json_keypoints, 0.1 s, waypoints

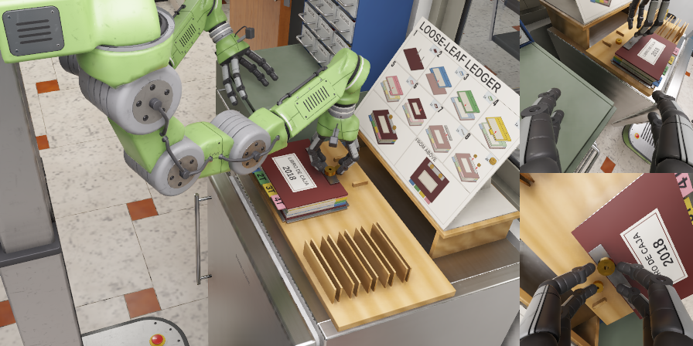R 565 -4 85, -1 1 -100, -83 56 1, 30, tips 18 -23 146, 18 23 146, -18 22 147, -18 -22 147. L 489 300 120, 35 -64 -69, -81 -58 12, 126, tips 18 74 147, 18 -74 147, -18 -74 147, -18 74 147. Base. Camera -52 -977 1015, 31 69 -65, 93 -37 5
{"right": {"points": [566.2, -5.0, 205.3, 586.0, -18.0, 85.0, 544.9, 9.7, 85.5], "thumb": [17.9, -22.9, 146.3], "index": [18.4, 22.7, 146.4], "middle": [-18.4, 22.4, 146.7], "ring": [-18.4, -22.4, 146.6]}, "left": {"points": [447.2, 376.4, 202.9, 429.6, 258.2, 129.1, 547.7, 342.3, 110.9], "thumb": [18.4, 74.0, 146.6], "index": [18.4, -74.1, 146.5], "middle": [-18.4, -74.1, 146.5], "ring": [-18.4, 74.1, 146.5]}, "base": [0.0, 0.0, 0.000]}

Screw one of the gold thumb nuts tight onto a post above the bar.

{"right": {"points": [554.4, -1.4, 205.6, 578.3, 1.1, 85.5, 529.8, -4.0, 85.7], "thumb": [17.9, -23.2, 146.2], "index": [18.4, 22.8, 146.3], "middle": [-18.4, 22.0, 146.4], "ring": [-18.4, -22.2, 146.6]}, "left": {"points": [446.8, 376.2, 203.2, 429.2, 258.0, 129.4, 547.3, 342.1, 111.2]}, "base": [0.3, 0.0, 0.000]}
